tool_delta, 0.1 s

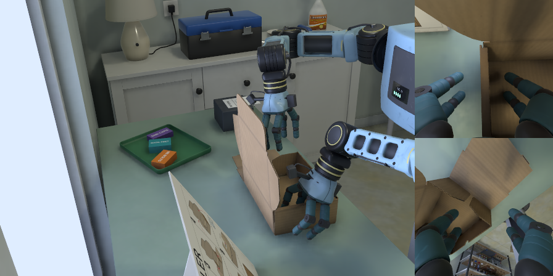R 168 557 1039, 10 98 -19, 59 9 81, 84, tips 18 -50 131, 19 50 131, -19 50 131, -19 -50 131. L 163 636 781, -48 87 -13, -19 5 98, 65, tips 19 41 125, 19 -40 124, -19 -41 124, -19 43 125. Base. Camera 661, -3 46 89, 100 6 0

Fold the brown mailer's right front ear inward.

R523494499514499454501t500500500i500500500m500500500r500500500 L493505495498491498501t500500500i500500500m500500500r500499499 B500500500
